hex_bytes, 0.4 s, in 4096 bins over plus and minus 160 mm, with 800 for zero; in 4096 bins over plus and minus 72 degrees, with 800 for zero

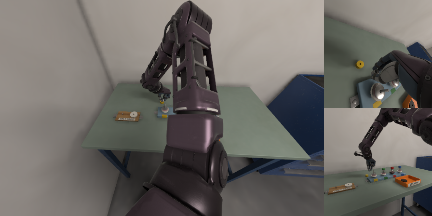R 7 445 504, 0 100 0, 77 0 63, 8, tips 13 28 105, 20 49 106, 5 48 105, -8 34 53, -18 33 47. Base. Head -61 46. Camera 1371, 0 72 69, 100 0 0

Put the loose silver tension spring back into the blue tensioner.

7C07DF706804802627FFF800800800800800800800800800800800800800800800800800800800800
